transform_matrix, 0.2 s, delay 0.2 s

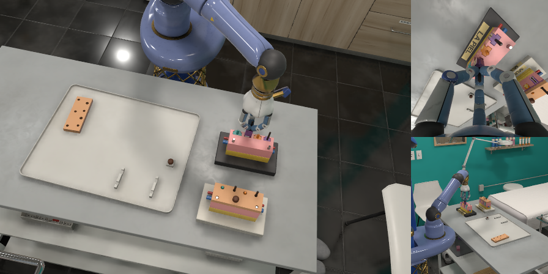R 511 362 948, 1 1 -100, 99 12 2, 2, tips 0 -9 146, 8 5 146, -7 4 146. Base. Camera 1162 271 1805, -56 -3 -83, -20 98 9
matrix: -0.120 0.993 0.014 0.511 0.993 0.120 0.009 0.362 0.008 0.016 -1.000 0.948; gripper: 0.002; thumb: 0.000 -0.009 0.146; index: 0.008 0.005 0.146; middle: -0.007 0.004 0.146
base: 0.000 0.000 0.000

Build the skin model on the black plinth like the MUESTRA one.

matrix: -0.181 0.984 0.006 0.511 0.983 0.180 0.014 0.363 0.013 0.009 -1.000 0.945; gripper: 0.000; thumb: 0.000 -0.004 0.143; index: 0.001 0.000 0.142; middle: -0.001 0.000 0.142
